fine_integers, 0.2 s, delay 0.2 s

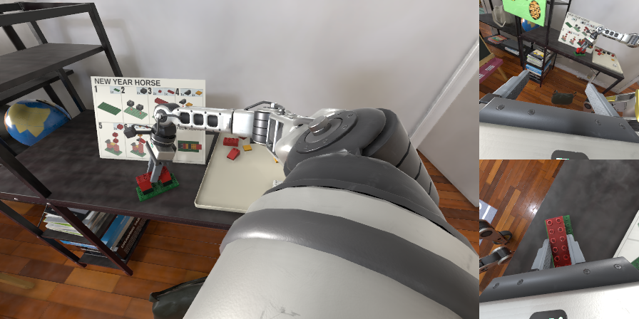R 527 -319 63, 22 42 -88, 88 -48 -1, 31. L 316 402 276, 53 -78 -33, -82 -57 4, 110. Base. Head -62 43. Camera 77 -72 523, 35 -65 -68, -88 -48 0
52748,-31891,6278,-24256,-14390,-6059,3067,31613,40226,27554,19549,-9865,13539,11000,0,0,0,-10737,7437

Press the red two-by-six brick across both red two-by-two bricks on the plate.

52720,-31916,6327,-24316,-14455,-6068,5086,31826,40123,27573,19574,-9866,13503,11000,22,-3,3,-10734,7437
